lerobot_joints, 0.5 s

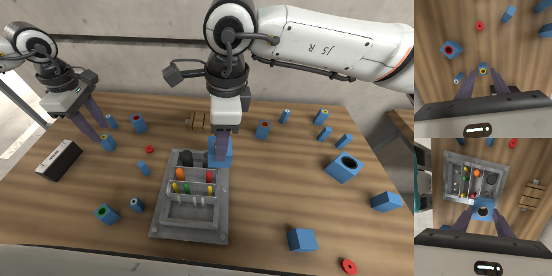R joints 94 14 -83 100 -85 98 -7, 392 -1 151, 0 -1 -100, 100 7 0, 59. L joints 95 67 -96 99 -88 88 -54, 455 373 89, 0 0 -100, -100 -6 0, 46. Torso joints 374. Base. Head 5 52. Camera 145 7 486, 62 6 -78, 10 -100 0
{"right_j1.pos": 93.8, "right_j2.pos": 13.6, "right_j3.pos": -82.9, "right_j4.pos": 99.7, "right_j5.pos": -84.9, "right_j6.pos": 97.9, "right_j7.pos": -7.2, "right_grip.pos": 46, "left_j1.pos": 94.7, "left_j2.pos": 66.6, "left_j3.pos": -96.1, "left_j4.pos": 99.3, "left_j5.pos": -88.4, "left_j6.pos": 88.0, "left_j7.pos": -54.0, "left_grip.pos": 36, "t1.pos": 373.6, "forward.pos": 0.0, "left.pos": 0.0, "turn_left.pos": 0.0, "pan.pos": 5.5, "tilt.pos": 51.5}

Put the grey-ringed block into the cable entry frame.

{"right_j1.pos": 94.0, "right_j2.pos": 7.7, "right_j3.pos": -83.2, "right_j4.pos": 93.1, "right_j5.pos": -85.9, "right_j6.pos": 97.2, "right_j7.pos": -4.6, "right_grip.pos": 38, "left_j1.pos": 94.7, "left_j2.pos": 66.6, "left_j3.pos": -96.0, "left_j4.pos": 99.2, "left_j5.pos": -88.4, "left_j6.pos": 87.9, "left_j7.pos": -54.1, "left_grip.pos": 36, "t1.pos": 373.7, "forward.pos": -0.1, "left.pos": 0.0, "turn_left.pos": 0.0, "pan.pos": 5.4, "tilt.pos": 51.5}
